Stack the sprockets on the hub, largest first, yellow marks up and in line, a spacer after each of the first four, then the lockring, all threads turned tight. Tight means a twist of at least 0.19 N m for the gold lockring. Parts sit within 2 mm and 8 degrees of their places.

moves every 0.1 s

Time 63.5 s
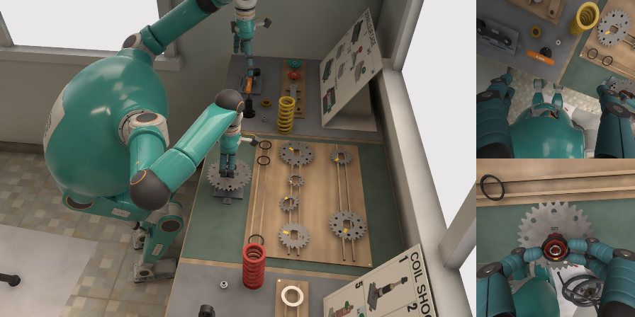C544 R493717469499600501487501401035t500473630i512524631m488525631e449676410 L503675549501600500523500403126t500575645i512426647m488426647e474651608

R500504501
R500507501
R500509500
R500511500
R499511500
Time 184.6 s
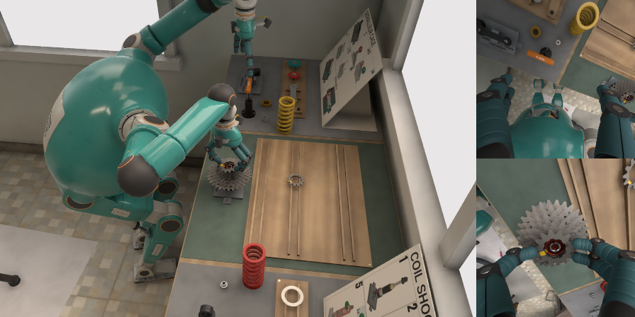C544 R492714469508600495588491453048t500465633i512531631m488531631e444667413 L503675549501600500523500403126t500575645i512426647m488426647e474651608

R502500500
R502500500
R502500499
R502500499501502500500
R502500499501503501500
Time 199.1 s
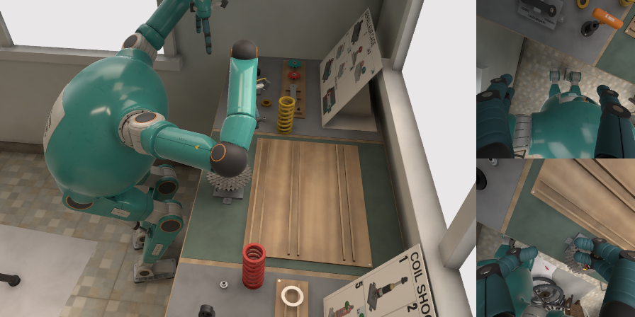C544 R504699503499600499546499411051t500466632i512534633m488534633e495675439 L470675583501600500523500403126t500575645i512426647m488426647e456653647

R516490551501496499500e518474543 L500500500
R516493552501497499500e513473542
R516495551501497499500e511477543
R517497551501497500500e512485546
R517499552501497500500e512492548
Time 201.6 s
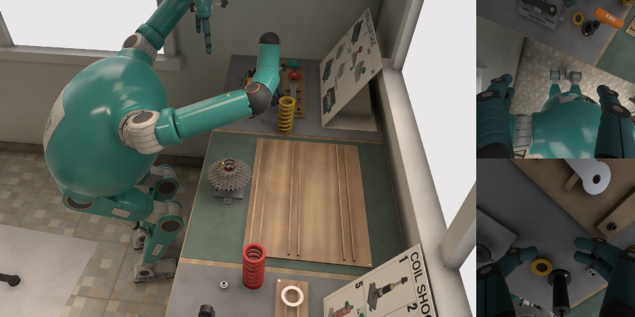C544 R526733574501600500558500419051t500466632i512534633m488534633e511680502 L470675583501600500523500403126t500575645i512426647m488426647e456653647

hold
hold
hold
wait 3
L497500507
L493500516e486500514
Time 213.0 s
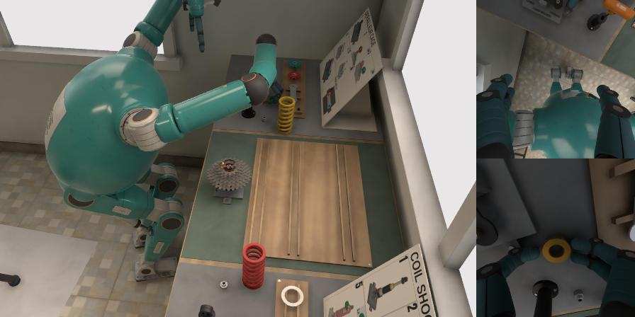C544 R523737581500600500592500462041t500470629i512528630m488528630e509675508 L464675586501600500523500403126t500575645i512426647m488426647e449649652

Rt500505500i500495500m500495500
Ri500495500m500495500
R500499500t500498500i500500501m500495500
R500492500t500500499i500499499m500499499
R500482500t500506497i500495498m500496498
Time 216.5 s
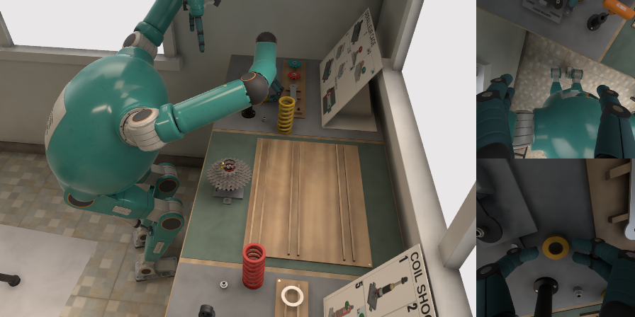C544 R523736581500600500592500462046t500467630i512531631m488531631e509675508 L464675586501600500523500403126t500575645i512426647m488426647e449649652

R500505500
hold
R500501500
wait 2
Ri500499500m500499500
Rt500504500i500495500m500495500
hold
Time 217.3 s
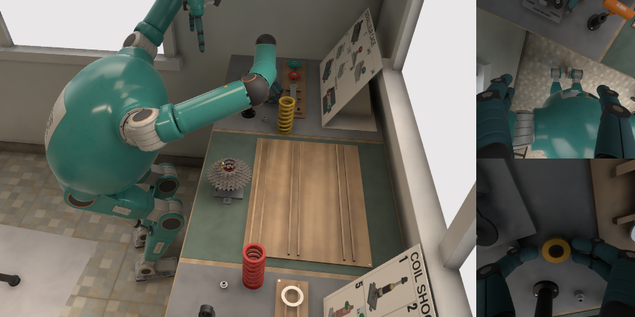C544 R523738581500600500592500462046t500467630i512530631m488531631e509676508 L464675586501600500523500403126t500575645i512426647m488426647e449649652

Ri500494500m500495500
Rt500505500i500495500m500495500
Ri500494500m500495500
Rt500499500i500499500m500495500
Rt500499499i500499499m500499500
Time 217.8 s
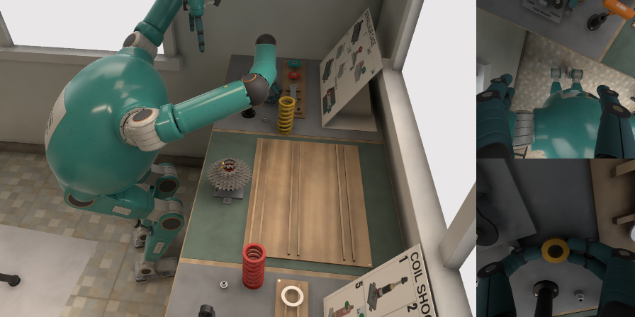C544 R523738581500600500592500462034t500472631i512524632m488523631e509676508 L464675586501600500523500403126t500575645i512426647m488426647e449649652

Rt500505497i500495497m500497498
Rt500511495i500492496m500494497
Ri500492497m500493497
R500496500t500511496i500491497m500492497
R500490500i500490497
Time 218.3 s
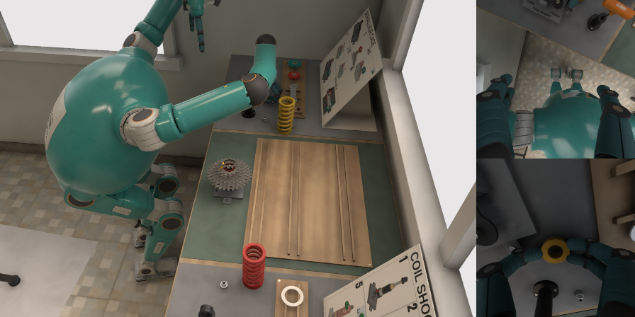C544 R523737581500600500592500462032t500474629i512523630m488522630e509676508 L464675586501600500523500403126t500575645i512426647m488426647e449649652

R501482500m500492497
R500475500m500491497e495485501
R500469500t500511496i500490496
R500465500
R501463500t500512495i500489496m500491496
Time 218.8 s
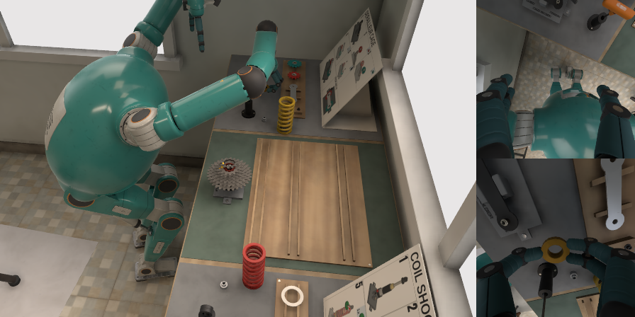C544 R523723580500600500592500462031t500474629i512522631m488522630e507669508 L464675586501600500523500403126t500575645i512426647m488426647e449649652

R500463501
R500463501
R500463501
R499463498
R498463494500498500500
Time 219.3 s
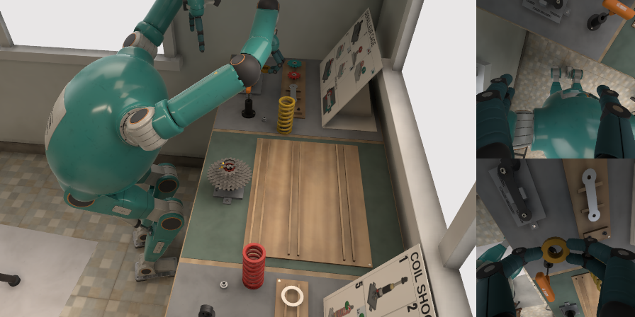C544 R523703580500600500592500462031t500474629i512522631m488522630e502661511 L464675586501600500523500403126t500575645i512426647m488426647e449649652

R495472481500494500500
R491485464500490500500e503489463
R488495452500487500500e505493448
R486499448500486501500e504498445
R485501448499485501500
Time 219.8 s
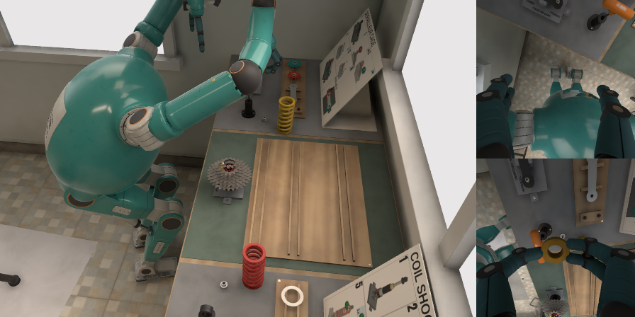C544 R518695561501600501598500480031t500474629i512522631m488522630e503656491 L464675586501600500523500403126t500575645i512426647m488426647e449649652

R486502449499485501500
R486501448499485501500
R486501448500485501500
R486501448500485501500e488507450
R485502448499485501500e484507452
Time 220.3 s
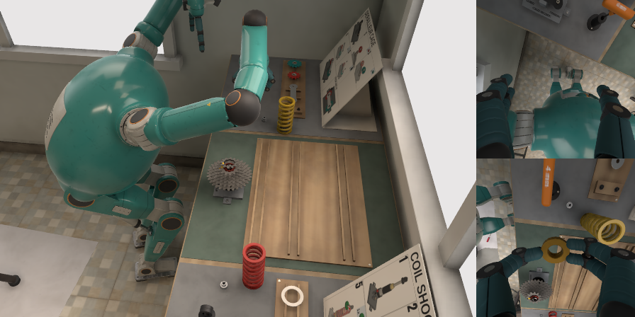C544 R510695533501600501600499508031t500474629i512522631m488522630e500660463 L464675586501600500523500403126t500575645i512426647m488426647e449649652

R485503449499485501500e481509453
R486506449499485501500
R487508449500484501500
R486511450500483501500
R486513450499482501500
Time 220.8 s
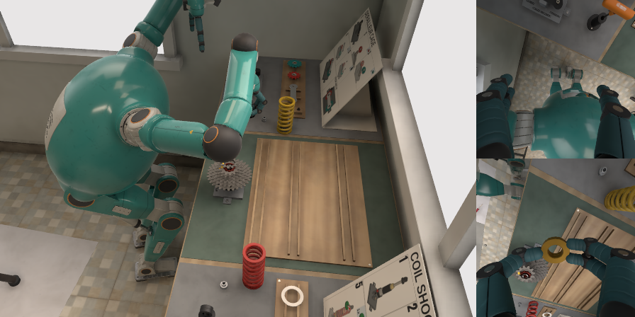C544 R503699505500600501593499537031t500474629i512522631m488522630e487667437 L464675586501600500523500403126t500575645i512426647m488426647e449649652

R487515451499482500500
R487517451500482500500
R486518452500482501500
R487518455499483501500
R489516460499484500500
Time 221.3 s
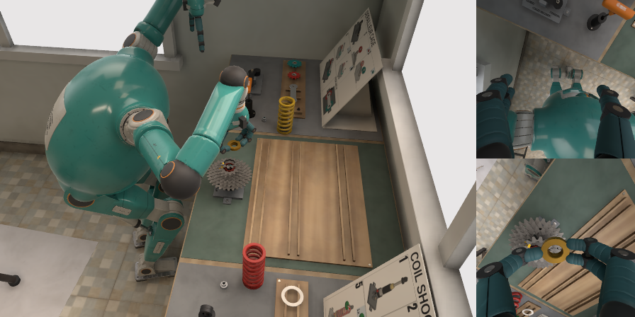C544 R496708481500600501578499563031t500474629i512522631m488522630e463676417 L464675586501600500523500403126t500575645i512426647m488426647e449649652

R492512470500487500500e466511486
R495507481500492500500
R497503490499496500500
R498502495499498501500
R500501498
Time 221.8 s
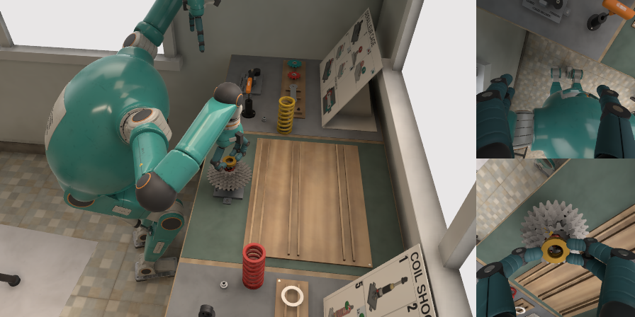C544 R493712469500600500566500575031t500474629i512522631m488522630e452679412 L464675586501600500523500403126t500575645i512426647m488426647e449649652

R500501498
hold
R500500500
hold
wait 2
R500503500
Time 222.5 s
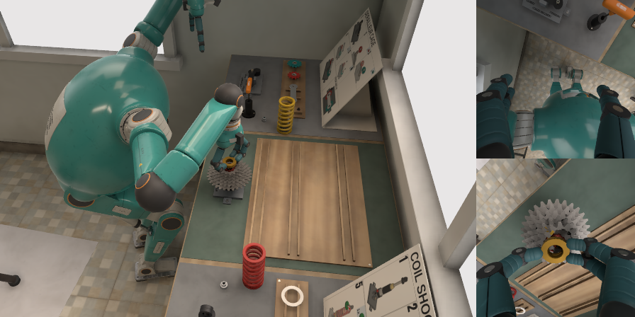C544 R493713469500600500566500575031t500474629i512522631m488522630e452680412 L464675586501600500523500403126t500575645i512426647m488426647e449649652

R499506501501500501500
R499506501
R500505500
R500505500t500511497
R500505500500503500500
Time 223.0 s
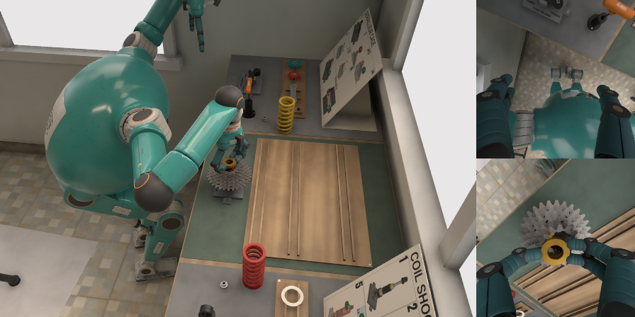C544 R492714469500600501566500575031t500474629i512522631m488521629e451680412 L464675586501600500523500403126t500575645i512426647m488426647e449649652

R500504499500521500500
R500504499500541501500
R500504500499551501500
R500504500499552500500
R500504500499552500500e498500499
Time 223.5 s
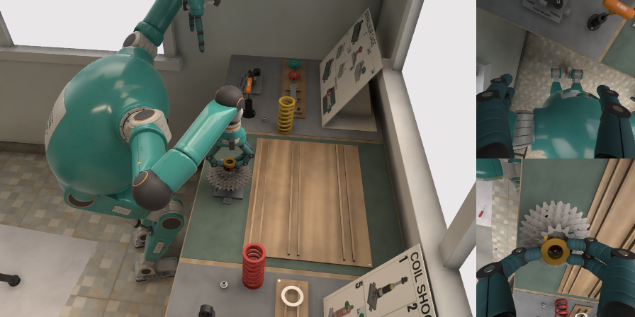C544 R493714469500600501600500507031t500474629i512522631m488521629e450678412 L464675586501600500523500403126t500575645i512426647m488426647e449649652

R499504499500553500500e498501500
R499504499500553500500e497500500
R499503499499553501500e498498500
R499503500499552501500
R499503500499552500500
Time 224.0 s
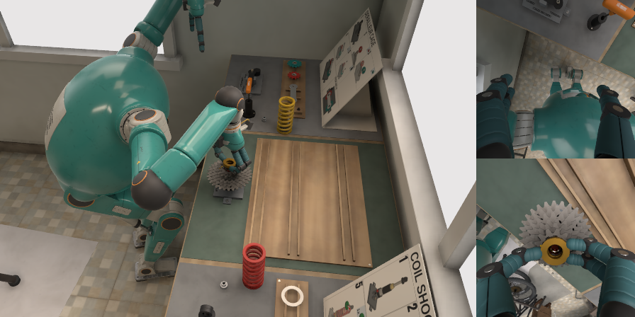C544 R493715469499600500562501422031t500473630i512522630m488521629e450678412 L464675586501600500523500403126t500575645i512426647m488426647e449649652

R499503500500553500500
R499503500500553500500t500512495i500489495m500493499e498500500
R500502500500553500500
R500502500499552500500
R499503500499552500500
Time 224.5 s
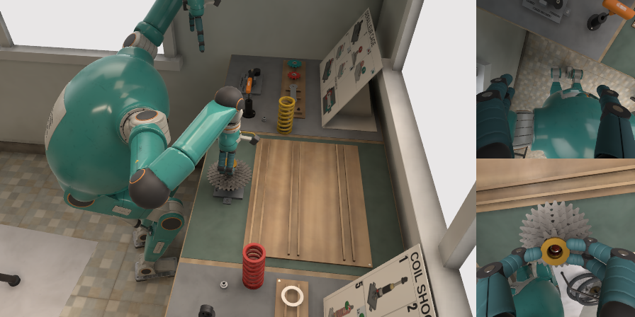C544 R492715469500600500471500404031t500474629i512522630m488521629e449677412 L464675586501600500523500403126t500575645i512426647m488426647e449649652

R499503500500553500500
R500503500500553500500e497498500
R500503500500552500500
R500502500499552500500
R499502500499552500500e499499500
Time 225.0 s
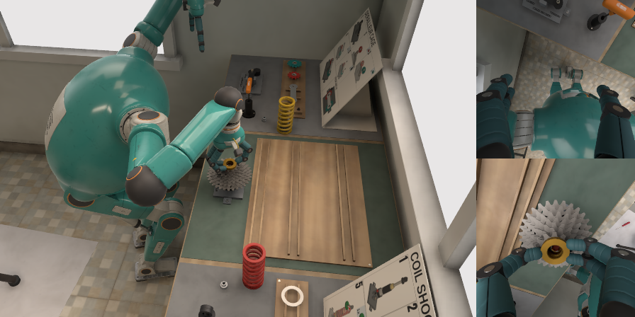C544 R492715469500600500405500469031t500474629i512522630m488521630e447675413 L464675586501600500523500403126t500575645i512426647m488426647e449649652

R500502500500553500500
R500502500500553500500
R500502500500552500500
R500502500499553500500
R500502500499553500500e499498500
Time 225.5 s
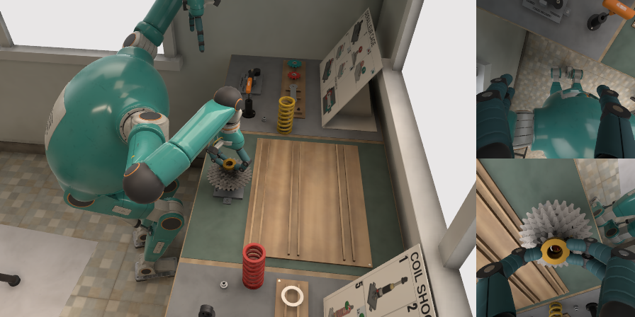C544 R492715469500600500421501561031t500474629i512522630m488521630e446673413 L464675586501600500523500403126t500575645i512426647m488426647e449649652

R500502500500552500500
R500502500500553500500
R499502500500553500500
R499502500500552500500e497497501
R500502500500549500500
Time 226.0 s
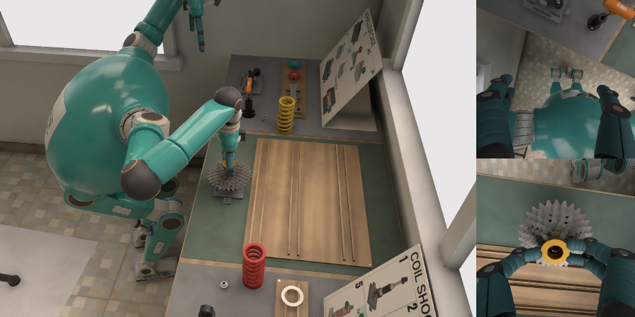C544 R492715469500600500504500600031t500474630i512522630m488521630e444671414 L464675586501600500523500403126t500575645i512426647m488426647e449649652

R500502500500531500500
R499502500500512500500
hold
hold
R500502499499499501500t500509496i500492497m500494498
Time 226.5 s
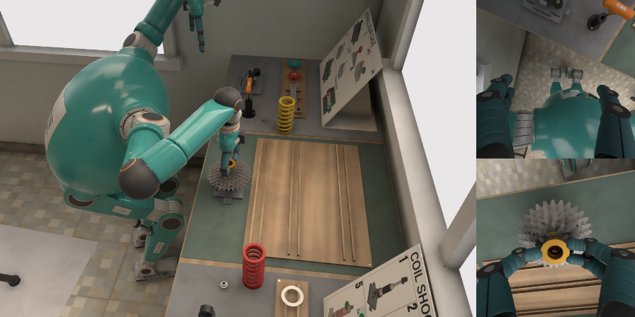C544 R492715469501600500523499597031t500474630i512522630m488521630e444670414 L464675586501600500523500403126t500575645i512426647m488426647e449649652

R500502499499494501500t500503499i500497499m500498499
R499502500500475500500t500499500i500501500m500501500
R499501500500454500500t500498500i500502500m500502500
R499501500500443501500t500497500i500503500m500503500e505507498
R500501500500441501500t500496500i500504500m500504500
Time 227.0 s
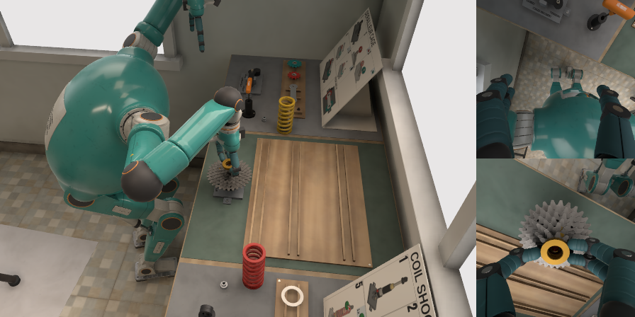C544 R492715469500600500456500590037t500470629i512525630m488524629e445672414 L464675586501600500523500403126t500575645i512426647m488426647e449649652

R500500500500442500500t500496500m500504501
R500500500500442500500i500503500m500504501
R500500500500441500500t500499500m500504501e504506498
R500500500500441500500t500500501m500501500
R500500500500442500500t500503501i500498500m500498500
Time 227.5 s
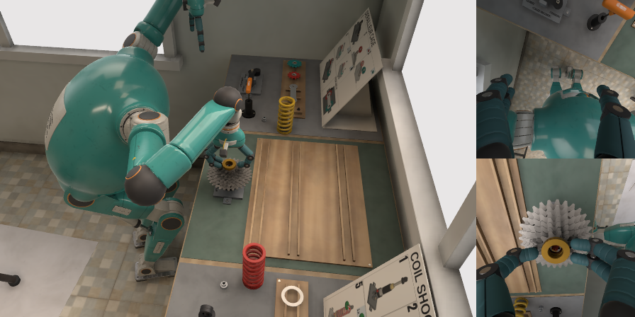C544 R492715469501600500400501503044t500468630i512528630m488528630e447674413 L464675586501600500523500403126t500575645i512426647m488426647e449649652

R500500500500442501500t500500501i500500501m500500501
R500499500500442501500t500502500i500498500m500498500e504504499
R500499500501442500500t500501499i500502500m500502500
R500499500501442500500
R500500500500442500500e503504499
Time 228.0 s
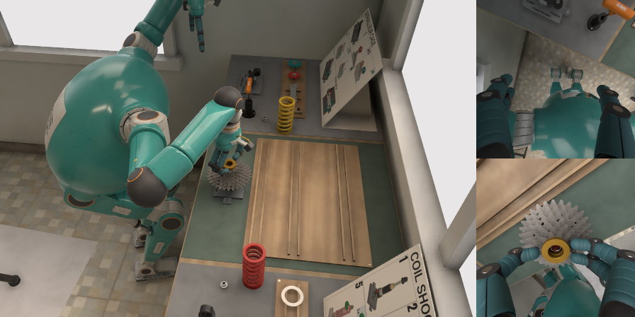C544 R492715469500600500441500419042t500469630i512528630m488528630e447676413 L464675586501600500523500403126t500575645i512426647m488426647e449649652

R500500500500442500500
R500499500500441500500t500501500
R500499500500442501500
R500500500500442501500e503504499
R500500500501442500500
